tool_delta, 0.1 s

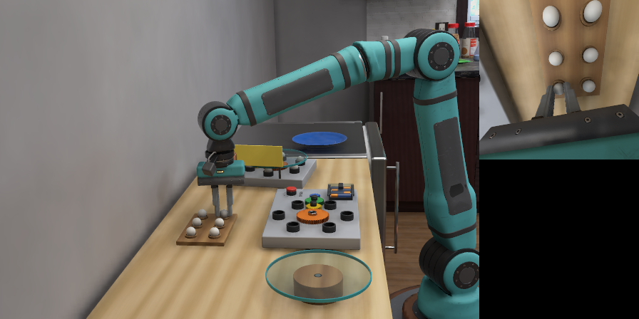R -68 502 1292, 0 100 0, -100 0 4, 19. Camera 1392, -2 28 96, 100 6 0

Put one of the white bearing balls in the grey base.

R501496486500500500481
